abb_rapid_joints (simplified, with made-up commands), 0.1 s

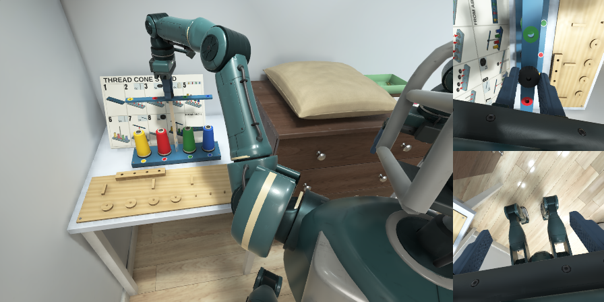R joints 123 19 -87 100 -57 97 -97, 352 -21 1063, 0 0 -100, 0 -100 0, 110. L joints 145 31 114 55 21 85 -131, 311 682 1049, 0 -1 -100, -88 -48 0, 27. Torso joints 284. Base. Camera -216 168 1417, 66 35 -66, 50 -87 4
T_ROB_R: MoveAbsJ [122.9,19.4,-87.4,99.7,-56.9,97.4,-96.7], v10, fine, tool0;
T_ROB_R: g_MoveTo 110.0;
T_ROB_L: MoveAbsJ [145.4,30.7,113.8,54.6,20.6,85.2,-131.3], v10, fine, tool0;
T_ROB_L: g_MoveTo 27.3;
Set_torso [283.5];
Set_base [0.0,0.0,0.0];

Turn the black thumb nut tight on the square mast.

T_ROB_L: MoveAbsJ [145.5,30.3,113.4,55.3,20.9,84.9,-130.2], v30, fine, tool0;
T_ROB_L: g_MoveTo 18.0;
Set_base [-0.1,0.0,0.0];
